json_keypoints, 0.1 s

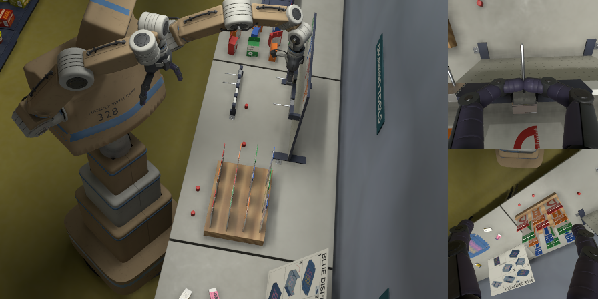R 253 49 538, 9 0 -100, 0 100 0, 126, tips 0 -74 146, 0 74 147. L 365 576 288, -1 1 -100, -59 80 1, 0, tips 0 7 130, 0 -6 131. Base. Camera 1072 -618 1729, -37 45 -82, 70 71 7
{"right": {"points": [241.5, 48.6, 657.4, 252.7, -24.5, 537.9, 252.7, 121.6, 537.8], "thumb": [0.0, -74.4, 146.1], "index": [0.0, 73.6, 146.7]}, "left": {"points": [366.2, 574.7, 407.5, 359.2, 583.9, 287.6, 371.1, 567.8, 287.4], "thumb": [0.0, 7.1, 129.6], "index": [0.0, -6.1, 130.6]}, "base": [0.0, 0.0, 0.000]}

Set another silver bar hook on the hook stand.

{"right": {"points": [241.6, 48.9, 657.2, 252.8, -24.4, 537.9, 252.7, 121.7, 537.6]}, "left": {"points": [368.3, 577.0, 406.7, 361.4, 586.2, 286.8, 373.3, 570.1, 286.6], "thumb": [0.0, -6.9, 119.5], "index": [0.0, 15.5, 114.2]}, "base": [0.0, 0.2, 0.000]}
